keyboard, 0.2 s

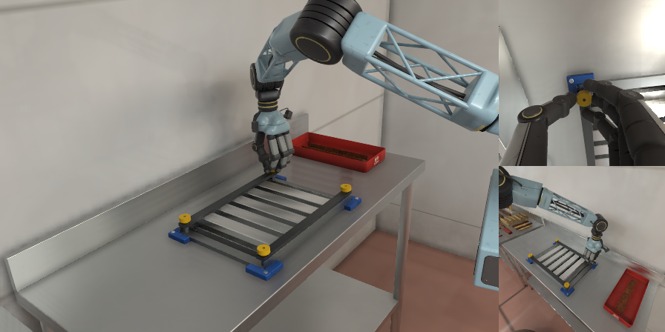R 40 599 1390, 3 100 -3, 67 -4 -74, 25, tips 0 -21 175, 30 11 175, 0 27 179, -30 11 175. Camera 665, -2 40 92, 100 5 0

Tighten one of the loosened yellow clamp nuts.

> r4 q4 index 0 1 0 middle 0 1 0 ring 0 1 0
